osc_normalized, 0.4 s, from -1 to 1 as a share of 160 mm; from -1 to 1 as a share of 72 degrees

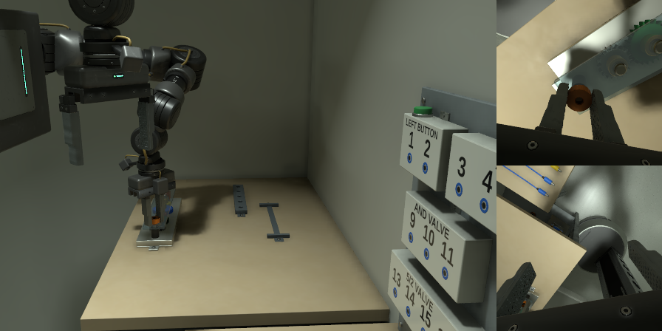R 419 -223 356, 0 0 -100, -59 -80 0, 110. L 355 212 68, 0 0 -100, 63 77 0, 26. Base. Camera 654 -881 517, -5 96 -27, 100 6 0

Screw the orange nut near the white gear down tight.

[0.000, 0.000, 0.000, 0.000, 0.000, 0.000, -1.00, -0.005, -0.001, 0.000, -0.001, 0.001, -0.618, 0.99, 0.000, 0.000, 0.000]
